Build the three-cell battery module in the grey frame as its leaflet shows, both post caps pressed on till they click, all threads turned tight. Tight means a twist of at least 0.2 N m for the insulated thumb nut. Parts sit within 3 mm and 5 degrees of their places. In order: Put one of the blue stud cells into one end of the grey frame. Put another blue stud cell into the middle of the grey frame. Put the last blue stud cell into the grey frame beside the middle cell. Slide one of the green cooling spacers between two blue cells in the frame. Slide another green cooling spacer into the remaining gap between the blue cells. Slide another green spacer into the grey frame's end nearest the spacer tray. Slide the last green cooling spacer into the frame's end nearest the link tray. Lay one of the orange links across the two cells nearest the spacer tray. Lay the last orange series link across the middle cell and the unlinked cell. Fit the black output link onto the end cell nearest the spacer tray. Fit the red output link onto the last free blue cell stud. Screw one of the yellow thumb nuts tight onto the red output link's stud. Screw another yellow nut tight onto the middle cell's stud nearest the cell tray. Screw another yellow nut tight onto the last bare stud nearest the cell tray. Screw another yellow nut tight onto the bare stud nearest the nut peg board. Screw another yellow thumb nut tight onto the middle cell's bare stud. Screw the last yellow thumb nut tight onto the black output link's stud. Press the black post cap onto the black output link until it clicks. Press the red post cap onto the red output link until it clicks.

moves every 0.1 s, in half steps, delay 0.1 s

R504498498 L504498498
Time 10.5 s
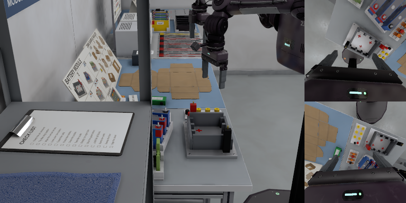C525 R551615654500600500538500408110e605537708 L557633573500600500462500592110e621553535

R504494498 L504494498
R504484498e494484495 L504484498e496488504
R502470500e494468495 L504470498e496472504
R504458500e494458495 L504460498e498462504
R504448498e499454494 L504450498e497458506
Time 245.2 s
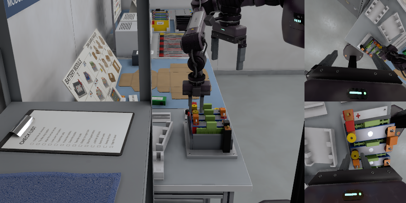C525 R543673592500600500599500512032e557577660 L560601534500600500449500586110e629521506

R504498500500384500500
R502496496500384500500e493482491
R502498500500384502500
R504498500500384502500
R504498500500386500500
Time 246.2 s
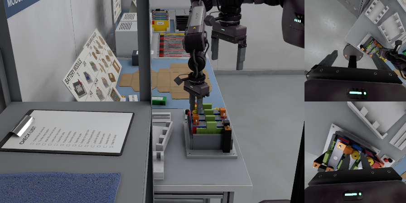C525 R543673592500600500438500579032e555570657 L560601534500600500449500586110e629521506

R504498500500386500500
R504498500500386500500
R502498498500386500500
R502500500500384500500
R502500500500388500483e495476485
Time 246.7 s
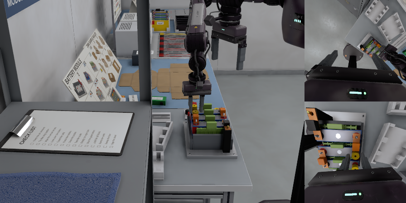C525 R543673592500600500405500468032e554564654 L560601534500600500449500586110e629521506

R504498498500410500500
R504498498500436500500
R502498500500466500500
R502498500
hold
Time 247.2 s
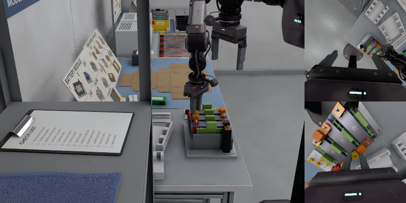C525 R543673592500600500433500426025e553560652 L560601534500600500449500586110e629521506

hold
hold
R502498500500500500500
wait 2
R504498500500548500500
R504498500500596500500
R504498500500612500500
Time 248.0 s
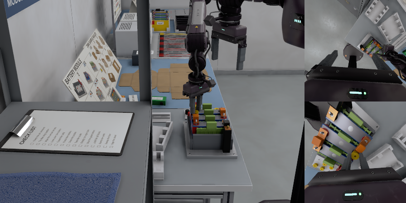C525 R543673592500600500416500446025e553561653 L560601534500600500449500586110e629521506

R504498500500612500500
R504498500500612500500e502518500
R504498498500612500500
R504498498500612500500
R504498498500612500500
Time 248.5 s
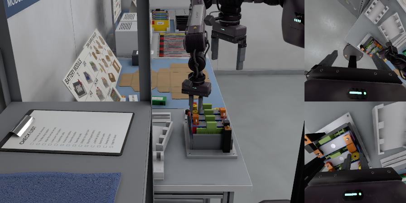C525 R543673592500600500413500548025e554567656 L560601534500600500449500586110e629521506

R504498498500612500500
R504498498500612500500e502514500
R504498498500612500500
R504498498500614500500
R504498498500612500500
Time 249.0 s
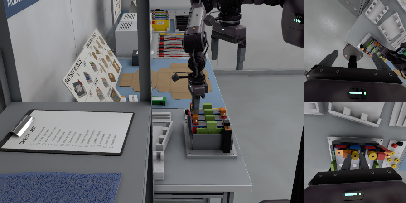C525 R543673592500600500502500600025e556572658 L560601534500600500449500586110e629521506

R504498498500612500500e502514498
R504498498500614500500
R504498498500614500500
R504498498500612500500
R504498498500612500500e502510498
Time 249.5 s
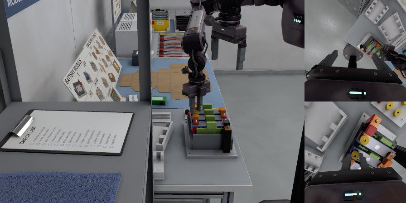C525 R543673592500600500589500545025e557576659 L560601534500600500449500586110e629521506

R504498498500612500500
R504498498500612500500
R504498498500612500500
R504498498500614500500
R502498498500614500500
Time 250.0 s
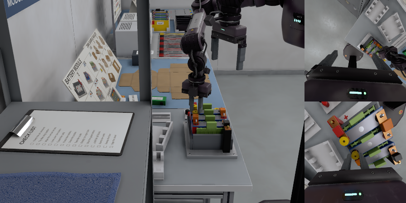C525 R543673592500600500582500442025e558580660 L560601534500600500449500586110e629521506

R502500498498610500510e502508498
R500500498500588502507
R500500498500556502500
R500498498500492500500
R500496498500430500500e493484493
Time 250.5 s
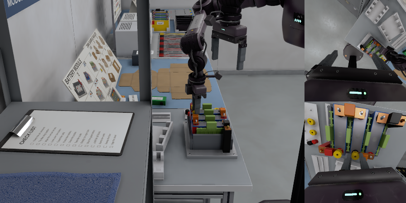C525 R544673592500600500521500402030e559583661 L560601534500600500449500586110e629521506

R502496500500404500500e489472493
R504496500500398500500
R506498501500398500500
R504498500500400500500
R502498500500400500500e493484491
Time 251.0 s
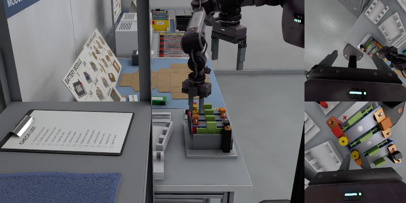C525 R543673592500600500590500457032e558578659 L560601534500600500449500586110e629521506

R502498500500402500500
R502498498500420500500
R504500500500444500500
R504504500500470500500
R504508500
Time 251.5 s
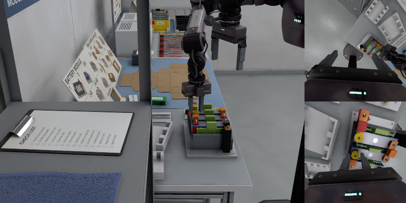C525 R543673592501600500596499528032e557575658 L560601534500600500449500586110e629521506

R504508500
R502506500500502502483
hold
R504500500500500500500
hold
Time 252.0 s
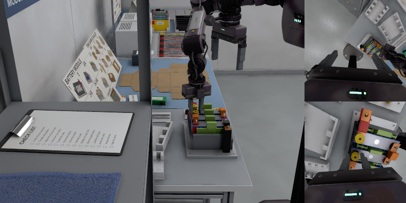C525 R543675592500600500596500530031e557576658 L560601534500600500449500586110e629521506

hold
hold
R504498500500504500500
R504498500500524500500
R504498500500542500500
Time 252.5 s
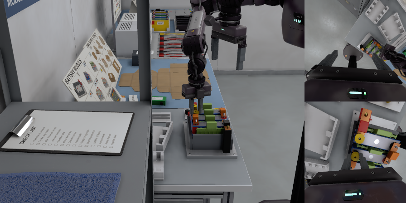C525 R543676592500600500598500522025e557576658 L560601534500600500449500586110e629521506

R504498498500544500500
R504498498500538500500e499502494
R504498498500528500500
R504498498500518500500
R504498500500510500500
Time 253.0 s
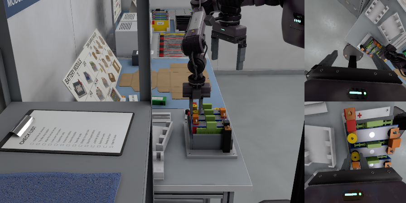C525 R543676592500600500600500492025e557577659 L560601534500600500449500586110e629521506

hold
hold
hold
R504498498500520500500
R504498498500538500500
R504498498500536500500
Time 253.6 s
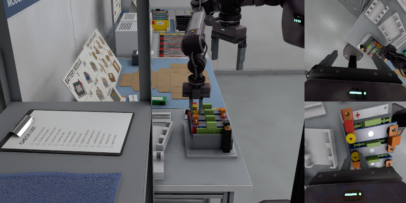C525 R543676592500600500599500485025e557578659 L560601534500600500449500586110e629521506

R504498500500528500500
R504498500500516500500
hold
hold
R504498500500502500510
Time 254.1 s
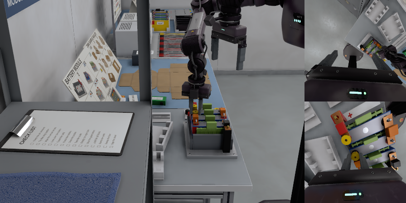C525 R543676592500600500594500465025e558579659 L560601534500600500449500586110e629521506

R504498500500502500507
hold
hold
hold
hold
R502498498500474500500
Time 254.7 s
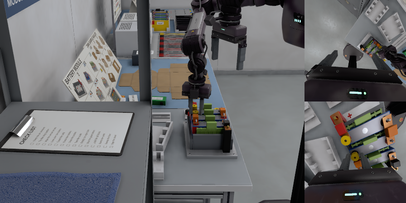C525 R544676592500600500593500464032e558579659 L560601534500600500449500586110e629521506

R502498498500426500500
R502498498500408500500e491482487
R502498500500424500500
R502496500500452502483
R504498500500480500500
